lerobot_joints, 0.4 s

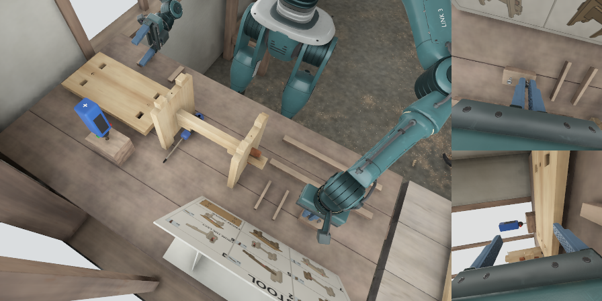R joints 0 78 -69 111 98 62 49, 367 -372 98, 99 7 -13, -12 -12 -99, 100. L joints 68 40 -90 59 83 -69 19, 551 339 44, 0 0 -100, -1 -100 0, 8. Torso joints 478. Base. Camera 835 196 750, -42 -19 -89, -51 86 6
{"right_j1.pos": -0.2, "right_j2.pos": 77.8, "right_j3.pos": -68.6, "right_j4.pos": 110.5, "right_j5.pos": 98.4, "right_j6.pos": 61.8, "right_j7.pos": 48.9, "right_grip.pos": 91, "left_j1.pos": 68.3, "left_j2.pos": 40.4, "left_j3.pos": -90.3, "left_j4.pos": 58.7, "left_j5.pos": 83.1, "left_j6.pos": -69.3, "left_j7.pos": 19.2, "left_grip.pos": 7, "t1.pos": 477.8, "forward.pos": 0.0, "left.pos": 0.0, "turn_left.pos": 0.0}

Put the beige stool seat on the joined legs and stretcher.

{"right_j1.pos": -0.6, "right_j2.pos": 71.7, "right_j3.pos": -68.1, "right_j4.pos": 105.3, "right_j5.pos": 100.8, "right_j6.pos": 63.3, "right_j7.pos": 52.1, "right_grip.pos": 91, "left_j1.pos": 68.3, "left_j2.pos": 40.4, "left_j3.pos": -90.3, "left_j4.pos": 58.6, "left_j5.pos": 83.2, "left_j6.pos": -69.3, "left_j7.pos": 19.1, "left_grip.pos": 0, "t1.pos": 477.8, "forward.pos": 0.2, "left.pos": 0.1, "turn_left.pos": 0.0}
